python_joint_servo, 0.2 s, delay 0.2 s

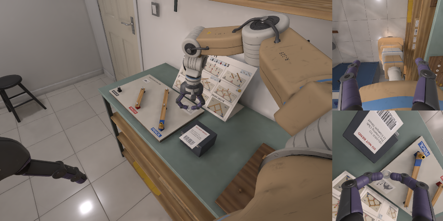R joints 102 49 -121 66 -71 16 63, 437 -490 141, 1 0 -100, 71 70 1, 14, tips 0 -18 130, 0 13 131. L joints 128 2 -89 104 -82 37 -75, 284 48 350, -1 0 -100, 0 -100 0, 126, tips 0 75 146, 0 -74 147. Torso joints 578. Base. Head -40 42. Camera 83 -57 634, 56 -48 -67, -64 -77 0
right.servo_j([1.779, 0.855, -2.120, 1.154, -1.241, 0.271, 1.101])
right.gripper.move(0.014)
right.move_thumb(0.000, -0.018, 0.130)
right.move_index(0.000, 0.013, 0.131)
left.servo_j([2.231, 0.030, -1.550, 1.814, -1.430, 0.646, -1.301])
left.gripper.move(0.126)
left.move_thumb(0.000, 0.075, 0.146)
left.move_index(0.000, -0.074, 0.147)
torso.move(0.578)
base.move(0.000, 0.000, 0.000)
head.move(-0.699, 0.735)

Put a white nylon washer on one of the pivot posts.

right.gripper.move(0.000)
right.move_thumb(0.000, -0.015, 0.129)
right.move_index(0.000, 0.007, 0.128)
base.move(0.081, 0.000, 0.001)
head.move(-0.698, 0.735)
